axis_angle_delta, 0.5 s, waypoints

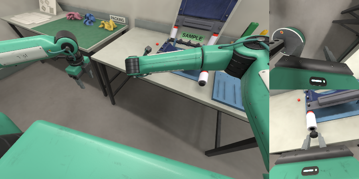R 637 74 885, 78 -22 -59, -28 -96 0, 28. L 430 369 893, 0 0 -100, 100 -1 0, 72. Base. Head 15 51. Camera 128 23 1291, 61 16 -78, 26 -97 0

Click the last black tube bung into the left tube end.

right position: 0.7 0.4 -1.4; rotation: -0.61 -0.62 0.49 1.5; gripper: 0.0
left position: 0.0 -0.1 0.0; rotation: 0.50 -0.85 -0.19 0.3
base: 0.0 0.0 0.0
